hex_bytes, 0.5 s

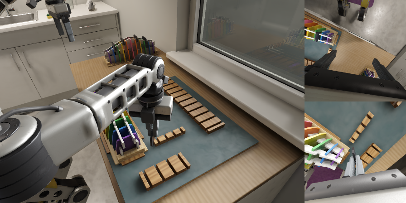R -20 407 377, 0 100 0, 98 0 -21, 5. L -371 234 774, 0 100 0, -64 0 77, 110. Base. Camera 528, -3 61 79, 100 5 0

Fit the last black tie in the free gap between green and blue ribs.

89C4CE6617F97FEE38FFF800800800800800800000800800800
